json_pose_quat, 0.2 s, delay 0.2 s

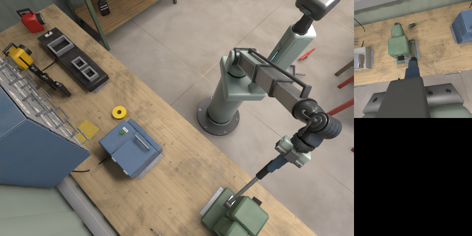R 178 764 1312, 43 44 -79, 71 -70 0, 0. Camera 541 856 2008, -3 -39 -92, -100 2 3
{"arm": {"position": [0.178, 0.764, 1.312], "rotation": [0.127, -0.872, -0.365, -0.300], "gripper": 0.000}}

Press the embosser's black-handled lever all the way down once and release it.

{"arm": {"position": [0.236, 0.823, 1.366], "rotation": [0.126, -0.872, -0.365, -0.301], "gripper": 0.015}}
